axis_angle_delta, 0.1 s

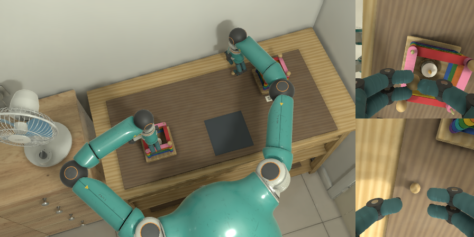R 648 -404 65, 1 -1 -100, -99 -12 0, 30, tips 0 -24 129, 12 23 131, -12 23 131. L 439 88 141, 0 -1 -100, 100 -1 0, 5, tips 0 12 129, 12 -9 130, -12 -10 130. Base. Camera -150 140 1585, 41 -12 -91, -42 -91 -7

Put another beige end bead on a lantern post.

right position: 0.1 0.1 -0.7; rotation: 0.28 -0.93 -0.23 0.1; gripper: 3.0; thumb: 0.0 0.0 0.0; index: 0.0 0.0 0.0; middle: 0.0 0.0 0.0
left position: 0.0 0.0 0.0; gripper: 0.0; thumb: 0.0 -0.4 -0.2; index: 0.0 0.2 -0.2; middle: 0.0 0.4 -0.2
base: 0.0 0.0 0.0
